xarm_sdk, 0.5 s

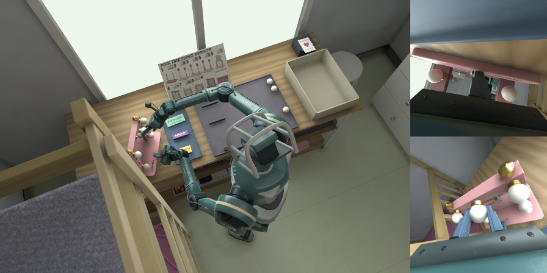R 662 -6 288, 52 59 -61, 33 -80 -50, 35. L 632 27 37, 84 17 -51, -21 98 -3, 0. Base. Camera -21 467 1800, 22 -35 -91, -90 -43 -6
right.set_servo_cartesian([662.3, -6.2, 287.8, -140.9, -37.6, -4.3])
right.set_gripper_position(267)
left.set_servo_cartesian([631.9, 27.0, 36.6, -176.8, 59.0, -164.9])
left.set_gripper_position(0)
base.move(0.0, 0.0, 0.0)

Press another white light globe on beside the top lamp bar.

right.set_servo_cartesian([666.5, 14.2, 253.3, -141.1, -37.1, -4.7])
right.set_gripper_position(1)
left.set_servo_cartesian([627.1, 35.2, 6.1, -178.8, 55.1, -165.8])
left.set_gripper_position(3)
base.move(-0.2, 0.0, 0.0)
